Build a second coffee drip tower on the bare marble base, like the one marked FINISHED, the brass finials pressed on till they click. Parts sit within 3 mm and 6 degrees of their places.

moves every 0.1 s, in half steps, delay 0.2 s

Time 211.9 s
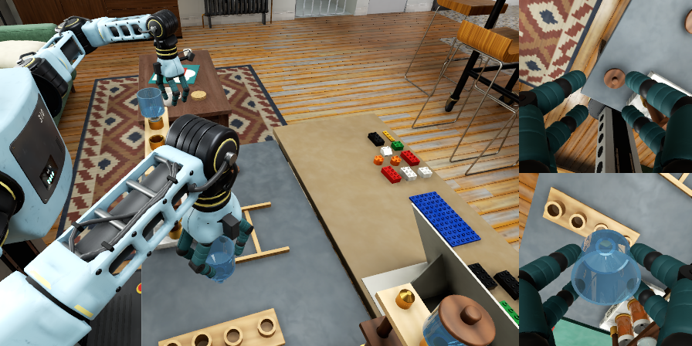C541 R483607329501600500571499570041t519472630i519529631m481529631r481472630e439569268 L434624482500600500570500428033t518525631i519475631m481475631r481524631e362585501

R452412582
R449420587e519438561
R446428594e517438568
R442436598e513440573
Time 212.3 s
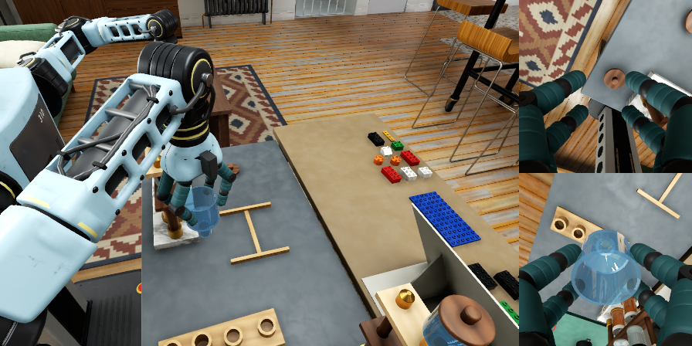C541 R475591343502600499571499570041t519472630i519529631m481529631r481472630e443560277 L434624482500600500570500428033t518525631i519475631m481475631r481524631e362585501

R440446602e513446579
R438454603e511448583
R438462606e507452585
R437470609e504456590
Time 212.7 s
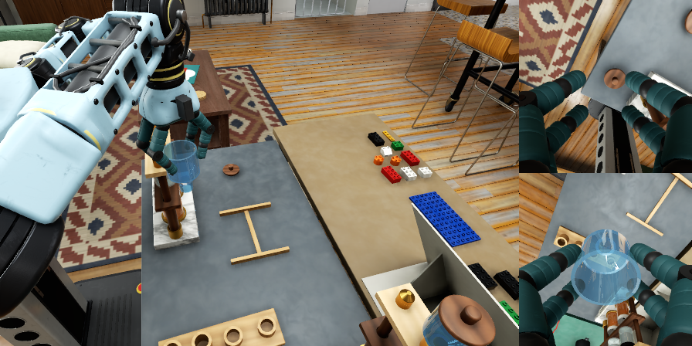C541 R464580363502600499571500570041t519472630i519529631m481529631r481472630e445549291 L434624482500600500570500428033t518525631i519475631m481475631r481524631e362585501

R436478610e499460594
R434488611502500499500
R434498611
R436512610
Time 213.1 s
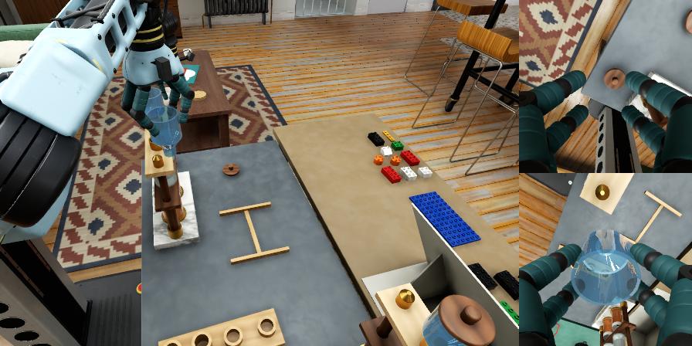C541 R454577380502600499571500570041t519472630i519529631m481529631r481472630e445542307 L434624482500600500570500428033t518525631i519475631m481475631r481524631e362585501

R438526603e491488593
R451542581e493496573
R466548557e498502550
R479538529
